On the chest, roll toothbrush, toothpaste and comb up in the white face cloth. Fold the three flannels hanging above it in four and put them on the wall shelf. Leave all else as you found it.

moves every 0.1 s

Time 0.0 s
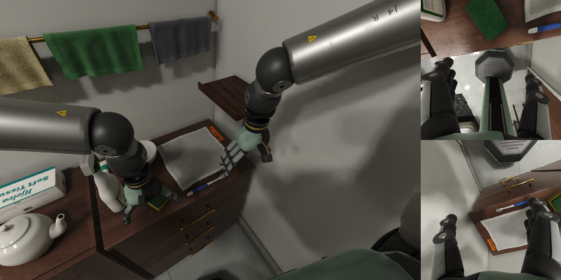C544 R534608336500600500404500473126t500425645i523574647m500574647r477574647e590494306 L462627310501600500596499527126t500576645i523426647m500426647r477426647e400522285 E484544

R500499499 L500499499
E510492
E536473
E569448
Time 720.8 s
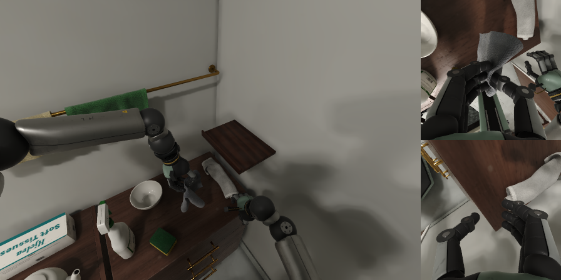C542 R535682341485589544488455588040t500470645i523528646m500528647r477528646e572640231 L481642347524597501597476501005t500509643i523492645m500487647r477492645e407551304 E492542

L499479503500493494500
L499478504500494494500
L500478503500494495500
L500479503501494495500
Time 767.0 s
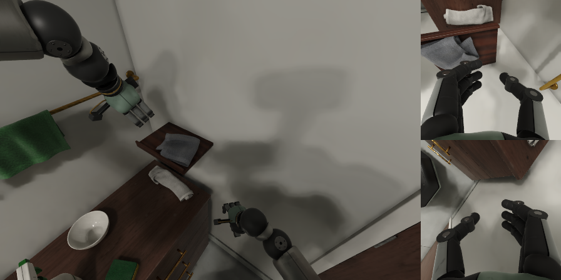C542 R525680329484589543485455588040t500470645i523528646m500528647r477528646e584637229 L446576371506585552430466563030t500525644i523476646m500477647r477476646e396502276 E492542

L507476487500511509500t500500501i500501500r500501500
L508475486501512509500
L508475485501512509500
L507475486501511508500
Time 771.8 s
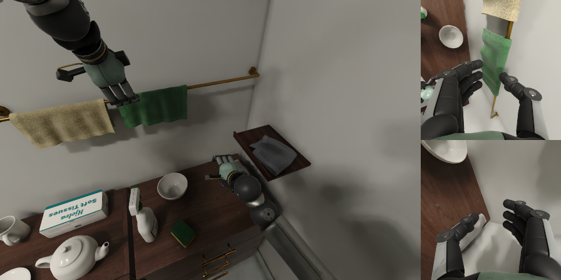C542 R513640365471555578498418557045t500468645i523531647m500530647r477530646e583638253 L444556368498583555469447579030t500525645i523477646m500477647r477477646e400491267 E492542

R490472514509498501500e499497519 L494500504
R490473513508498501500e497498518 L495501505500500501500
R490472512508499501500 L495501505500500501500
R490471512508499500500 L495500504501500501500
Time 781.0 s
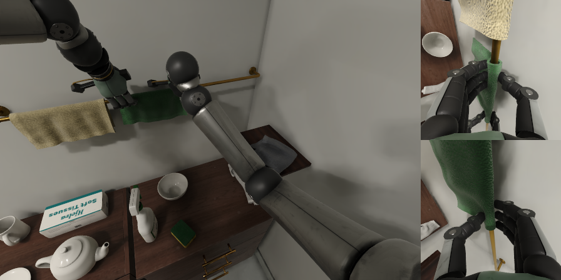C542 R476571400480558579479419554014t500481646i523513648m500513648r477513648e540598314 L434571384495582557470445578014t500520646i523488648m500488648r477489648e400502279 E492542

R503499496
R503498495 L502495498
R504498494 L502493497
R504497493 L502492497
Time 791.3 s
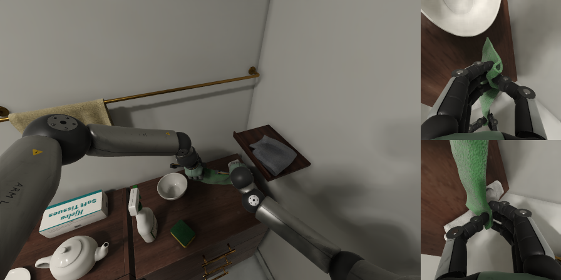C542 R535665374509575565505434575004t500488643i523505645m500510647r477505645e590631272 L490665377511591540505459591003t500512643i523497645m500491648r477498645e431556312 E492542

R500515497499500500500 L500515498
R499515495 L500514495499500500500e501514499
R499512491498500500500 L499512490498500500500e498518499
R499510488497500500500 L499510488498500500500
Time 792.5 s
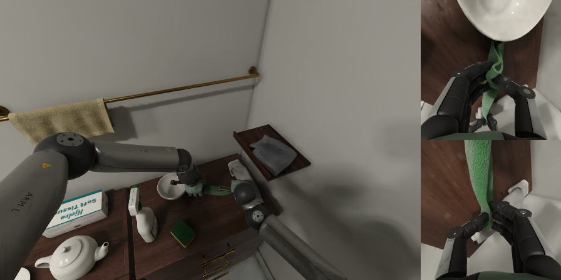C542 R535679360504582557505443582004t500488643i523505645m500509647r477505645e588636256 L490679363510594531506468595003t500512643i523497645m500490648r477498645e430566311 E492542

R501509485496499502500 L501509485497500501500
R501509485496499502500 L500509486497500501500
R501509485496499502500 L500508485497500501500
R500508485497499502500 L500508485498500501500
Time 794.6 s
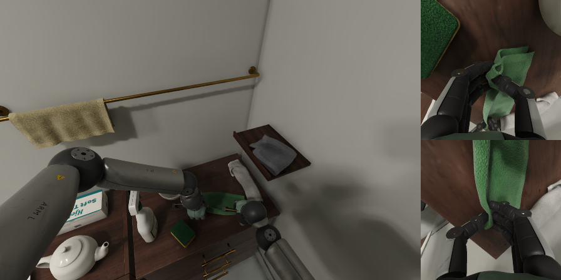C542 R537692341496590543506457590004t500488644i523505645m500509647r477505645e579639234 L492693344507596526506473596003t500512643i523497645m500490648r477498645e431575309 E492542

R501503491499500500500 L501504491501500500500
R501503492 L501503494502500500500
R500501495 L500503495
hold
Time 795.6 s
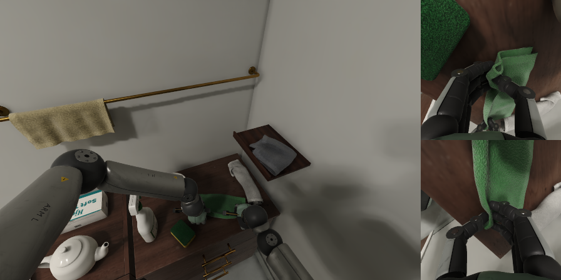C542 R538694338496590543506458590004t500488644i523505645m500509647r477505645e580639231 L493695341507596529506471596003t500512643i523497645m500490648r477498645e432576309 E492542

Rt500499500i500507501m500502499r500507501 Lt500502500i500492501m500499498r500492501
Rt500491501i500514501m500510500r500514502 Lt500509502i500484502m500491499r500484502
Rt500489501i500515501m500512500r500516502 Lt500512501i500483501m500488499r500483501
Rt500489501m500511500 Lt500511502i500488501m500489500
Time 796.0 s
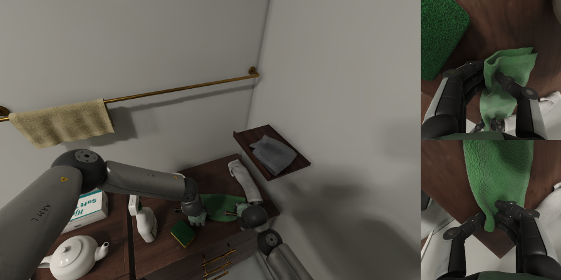C542 R538694338496590543506458590021t500480644i523518646m500519647r477518647e580639231 L493695341507596529506471596020t500520644i523482646m500482646r477483646e432576309 E492542

Rt500494501m500505500r500506500 Lt500506501m500494500
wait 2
Li500499500
hold
R499498499 L500497498
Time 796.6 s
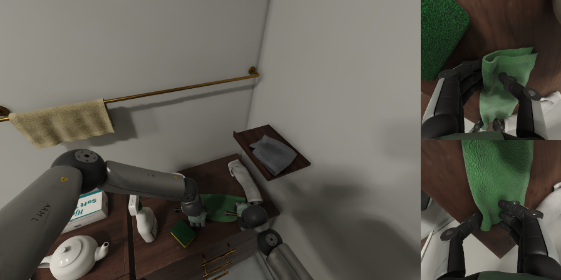C542 R538694338496590543506458590028t500476645i523522647m500522647r477522647e580639231 L493695340507596529506471596028t500523645i523478647m500478647r477478646e432576309 E492542

R499496499 L500494498
R500495499 L500490498
R500494498 L499486498
R500492498 L499483498
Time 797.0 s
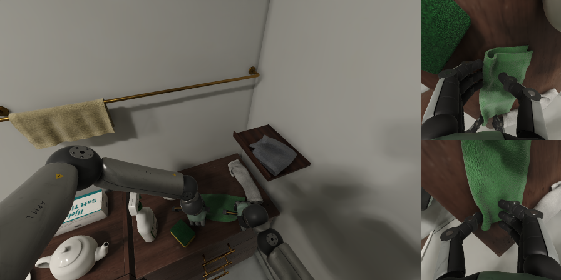C542 R538692337496590543506458590028t500476645i523522647m500522647r477522647e580639231 L493690340507596529506471595028t500523645i523478647m500478647r477478646e430574310 E492542

R500490498 L500482498
R500489498 L500482499500501500500
R500489497 L501483500499503500500
R500490497 L503483501499506501500
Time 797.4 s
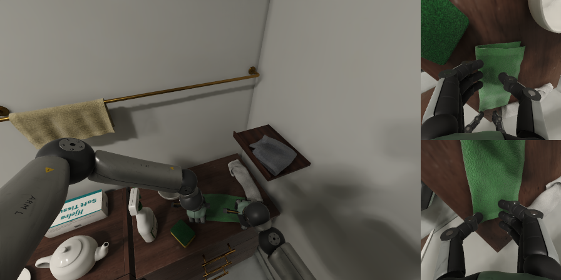C542 R538688337496590543506458590028t500476645i523522647m500522647r477522647e581638231 L493683340508596528509472595028t500523645i523478647m500478647r477478646e429569310 E492542

R500490497500499500500 L504484502498510501500
R500490496 L505486502497513501500
R499490495501498500500 L505489503497514501500
R498490494502497500500 L506492504497515501500
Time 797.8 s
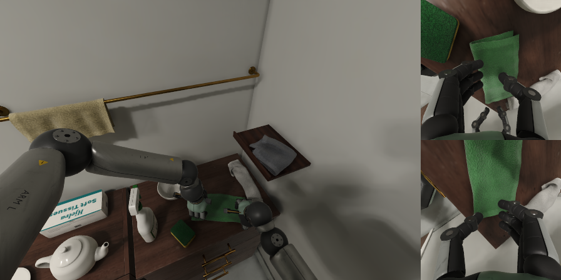C542 R538684335494590543503457590028t500476645i523522647m500522647r477522647e581638229 L496677342511597522529476593028t500523645i523478647m500478647r477478646e429563311 E492542

R497491494502496501500 L505495504497515501500
R497493494501496501500 L505496504498514501500
R496494494501497500500 L505496504498514501500
R497495495501498500500 L504497503497512500500
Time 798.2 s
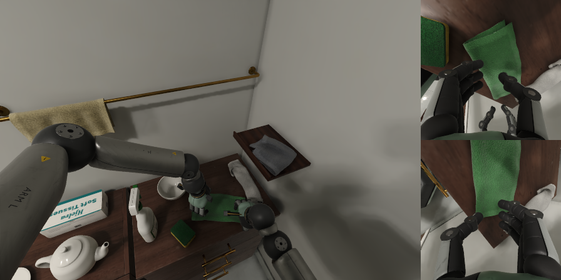C542 R536681333491589545499455589028t500476645i523522647m500522647r477522647e579638226 L498676344514598516549480585028t500523645i523478647m500478647r477478646e432560312 E492542

R498496496501498501500 L503499503498509500500e509495502
R499497497 L502499501499506500500
R499498498500499500500
L500499499
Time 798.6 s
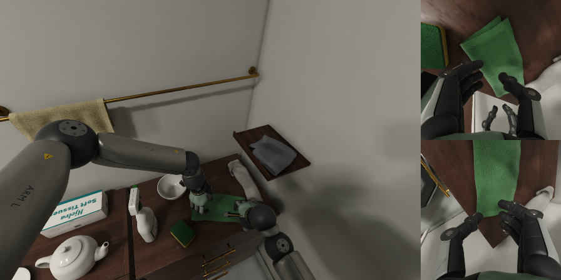C542 R536680333490589545498455589028t500476645i523522647m500522647r477522647e577638223 L499676344515598513555481582028t500523645i523478647m500478647r477478646e433558312 E492542

L499500499500500500500
hold
hold
L498499499 B500500498
L496499499500499500500 B500500496
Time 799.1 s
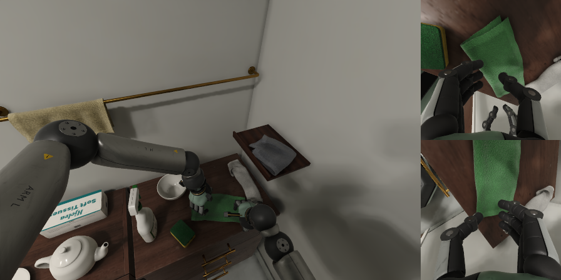C542 R536680333490589545498455589028t500476645i523522647m500522647r477522647e577638224 L499676344515598513554481582028t500523645i523478647m500478647r477478646e433559312 E492542

L494499499 B500500494
L493499498500498500500 B500500492
L491499498 B500500490
L489499498500498500500 B500500489
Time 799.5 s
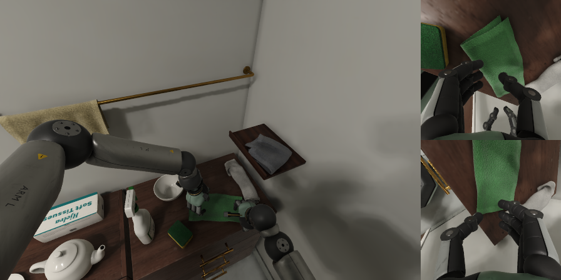C542 R536680333490589545498455589028t500476645i523522647m500522647r477522647e577638224 L495676344515598513552481583028t500523645i523478647m500478647r477478646e430558312 E492542

L488499498500497500500 B500500488
L487499498500497500500 B500500486
L485499497500497500500 B500500484
L485500496500496500500 B500500482
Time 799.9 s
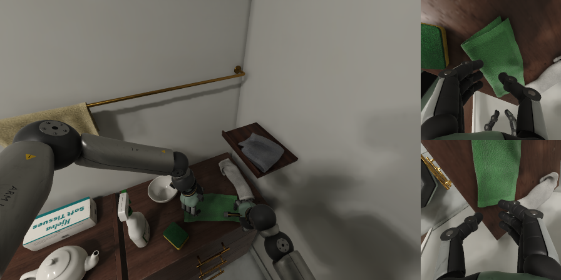C542 R536680333490589545498455589028t500476645i523522647m500522647r477522647e577638223 L490676344514598513549481585028t500523645i523478647m500478647r477478646e426558311 E492542

L484500497500496500500 B500500481
L482499496500496500500 B500500480
L481499496500496500500 B500500479
L481499495500496500500 B500500479
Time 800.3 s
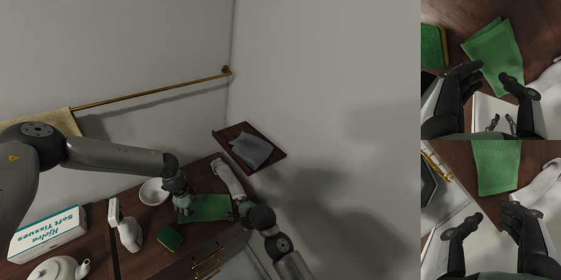C542 R536680333490589545498455589028t500476645i523522647m500522647r477522647e577638224 L482676342513598514543481588028t500523645i523478647m500478647r477478646e418557309 E492542

L481499495500495500500 B500500478
L480499495501495500500 B500500477
L480499494500496500500 B500500476
L479499493500495500500 B500500476
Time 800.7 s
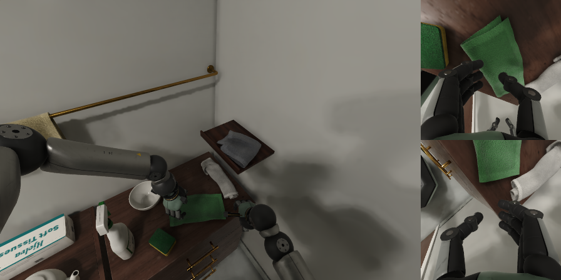C542 R536680333490589545498455589028t500476645i523522647m500522647r477522647e577638224 L473676340512598515536481591028t500523645i523478647m500478647r477478646e411557306 E492542

L480499493500495500500 B500500477
L480499493500495500500 B500500476
L481499493500496500500 B500500476
L482500492500496500500e487497493 B500500477
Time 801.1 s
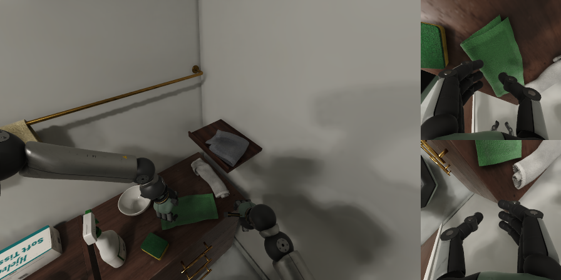C542 R536680333490589545498455589028t500476645i523522647m500522647r477522647e577638224 L464676338511598516530481594028t500523645i523478647m500478647r477478646e403557302 E492542

L482500492500495501500 B500500478
L482499492500495500500 B500500478
L483500492500496500500 B500500479
L484499493500496500500 B500500480
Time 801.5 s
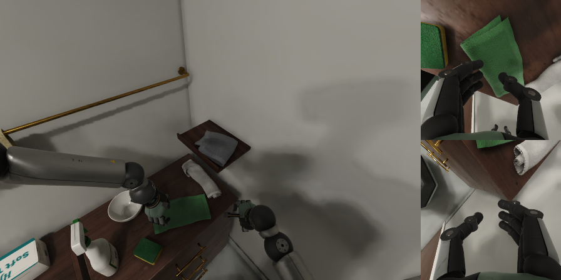C542 R536681333490589545498455589028t500476645i523522647m500522647r477522647e577638224 L456677335509598517523481595028t500523645i523478647m500478647r477478646e397556299 E492542

L486499492500497500500 B500500482
L487499492500497500500 B500500483
L488499493500497500500 B500500484
L489499494500497500500 B500500485
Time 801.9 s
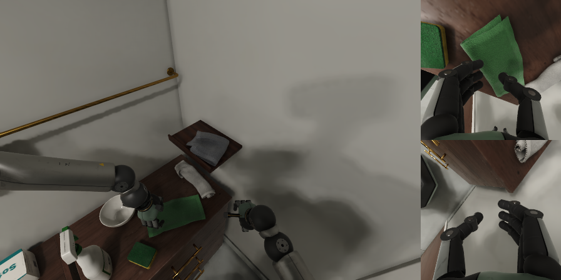C542 R536681333490589545498455589028t500476645i523522647m500522647r477522647e577638224 L450677332509598518519481596028t500523645i523478647m500478647r477478646e392556296 E492542

L490500494500497500500 B500500487
L492500495 B500500489
L494499495500498500500 B500500491
L495499496 B500500493
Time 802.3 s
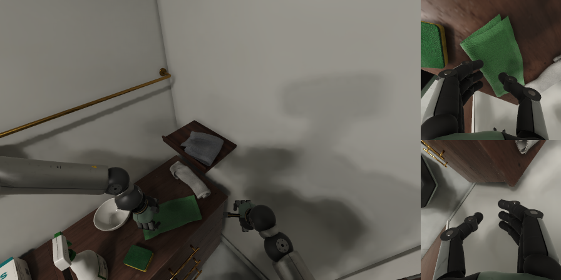C542 R536681333490589545498455589028t500476645i523522647m500522647r477522647e577638224 L447677330508598518515481597028t500523645i523478647m500478647r477478646e390556293 E492542

L496499497 B500500495
L498499498 B500500497
L499499499500499500500
hold
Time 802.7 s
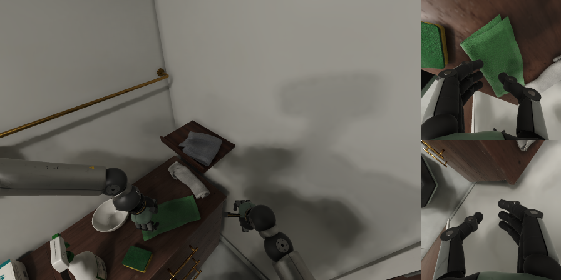C542 R536681333490589545498455589028t500476645i523522647m500522647r477522647e577638224 L446677330508598518514481597028t500523645i523478647m500478647r477478646e389556293 E492542

hold
L502499500500503501500t500501500r500499500
L503499502500507502500t500504500i500496500m500496500r500495500e502504502
L505500504499511503500t500508500i500492500m500493500r500492500e503508503
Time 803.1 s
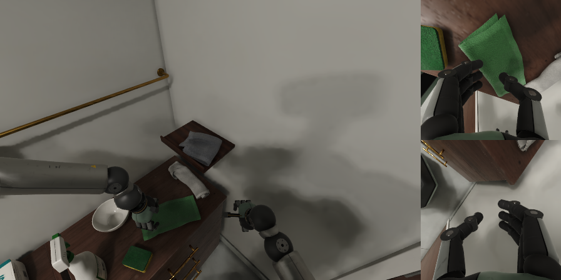C542 R536681333490589545498455589028t500476645i523522647m500522647r477522647e577638224 L446677331507598517522482596031t500525645i523476647m500476647r477476646e389556293 E492542

L506501504498514503500t500510500i500490500m500490500r500490500e506510504
L508501505498515503500t500512500i500489500m500489500r500489500e509510506
L507503505499515504500t500512500i500488500m500488500r500489500e510505508
L507504505499516504500t500513500i500488500m500488500r500488500
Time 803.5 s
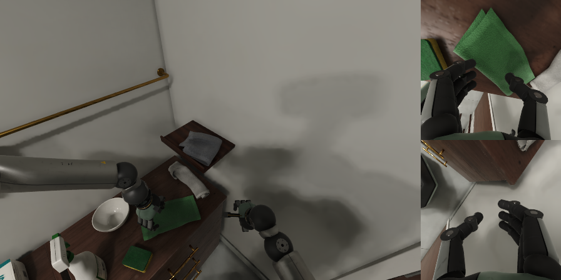C542 R536681333490589545498455589028t500476645i523522647m500522647r477522647e578638224 L449678333506599513544486589057t500538645i523463647m500463647r477463647e393560296 E492542

L507504505498516503500t500513500i500488500m500488500r500488500
L507505506498516503500e514506509
L507505505498515503500e512509507
L507506505498515503500e514507508
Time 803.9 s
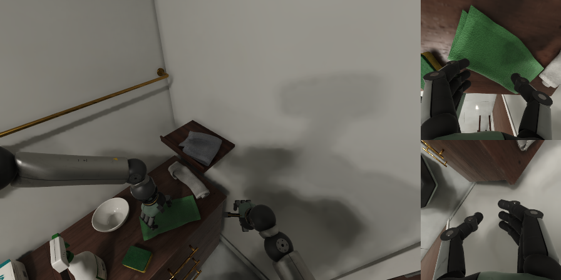C542 R536680333490589545498455589028t500476645i523522647m500522647r477522647e577638224 L452681335504600508564491576076t500548645i523453647m500454647r477454647e398562299 E492542

L507507505498516503500e518506510
L507507505497516503500
L507507505497516503500
L507507506498515503500e519507509
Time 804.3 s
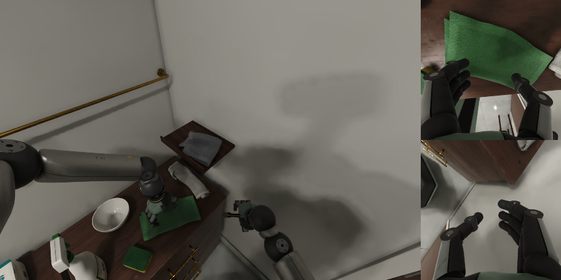C542 R536681333490589545498455589028t500476645i523522647m500522647r477522647e577638224 L455685338501600503581497558077t500549645i523453647m500453647r477453646e406564304 E492542

L507508505498515503500e516512506
L507509505497515502500e517511506
L506511505497514502500
L504512503498510502500
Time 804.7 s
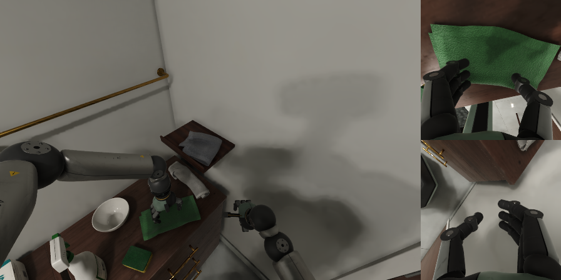C542 R536681333490589545498455589028t500476645i523522647m500522647r477522647e577638223 L458689340498600499592502539077t500549645i523453647m500453647r477453646e414567306 E492542

L503513502499507501500e512513502
L502513501e505518498
L500513499e502517497
L499511498
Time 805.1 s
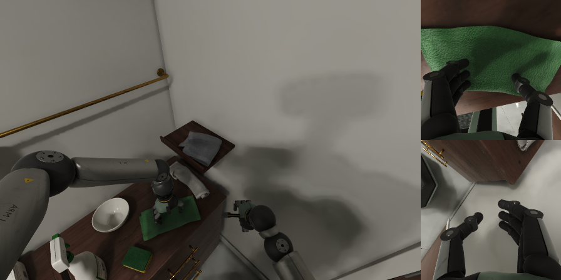C542 R536681333490589545498455589028t500476645i523522647m500522647r477522647e577638223 L458696341497600499593503535077t500549645i523453647m500453647r477453646e417574306 E492542

L500508499
L500504499
hold
hold
L500501499
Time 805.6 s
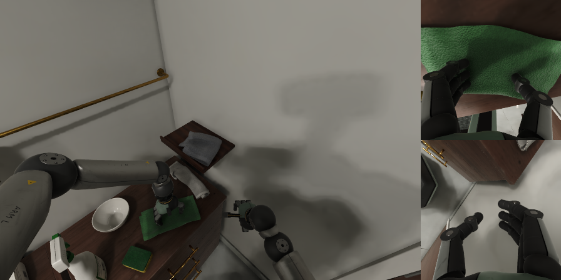C542 R536681333490589545498455589028t500476645i523522647m500522647r477522647e577638224 L458697341497600499593503536077t500549645i523453647m500453647r477453646e417576306 E492542

L500502499t500500499
L500503499
L500504499500500499500
hold
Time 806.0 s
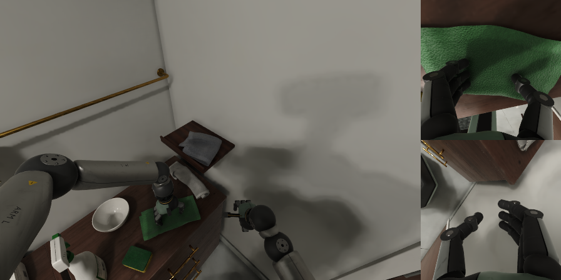C542 R536681333490589545498455589028t500476645i523522647m500522647r477522647e577638224 L458698341498600499593502536077t500548644i523453647m500453647r477453646e417576306 E492542

hold
Lt500499501i500501500m500502500r500502500
Lt500495501i500505500m500505500r500506500
Lt500491501i500508500m500509500r500509500
Lt500489500i500511500m500511500r500511500
